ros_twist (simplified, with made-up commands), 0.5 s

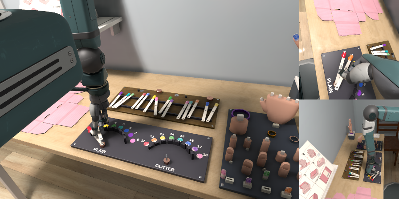R 343 84 836, -48 -31 -82, 70 43 -57, 0, tips 43 46 119, 21 46 120, 5 40 64. Base. Camera -45 -256 1273, 76 33 -56, 34 -93 -9

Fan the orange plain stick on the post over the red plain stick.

twist: {linear: {x: 0.000, y: -0.001, z: -0.009}, angular: {x: 0.00, y: 0.00, z: 0.00}}
gripper: {position: 0.000}
thumb: {thumb_x: 0.000, thumb_y: 0.000, thumb_z: 0.000}
index: {index_x: 0.000, index_y: 0.000, index_z: 0.000}
middle: {middle_x: 0.000, middle_y: 0.000, middle_z: 0.000}
cmd_vel: {linear: {x: 0.000, y: 0.000}, angular: {z: 0.000}}
